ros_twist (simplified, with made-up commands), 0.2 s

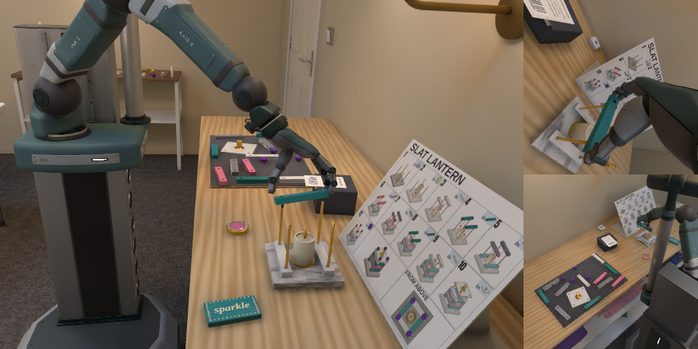R 389 573 163, 38 -1 -92, 5 100 1, 96, tips 15 -18 119, 21 110 121, 4 112 122. Base. Camera 1184 331 545, -90 17 -39, 17 98 5

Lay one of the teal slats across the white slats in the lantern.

twist: {linear: {x: -0.201, y: -0.080, z: -0.087}, angular: {x: 0.02, y: -0.01, z: 0.25}}
gripper: {position: 0.096}
thumb: {thumb_x: 0.002, thumb_y: 0.008, thumb_z: 0.003}
index: {index_x: 0.000, index_y: 0.000, index_z: 0.000}
middle: {middle_x: 0.000, middle_y: 0.006, middle_z: -0.004}
cmd_vel: {linear: {x: 0.000, y: 0.000}, angular: {z: 0.00}}
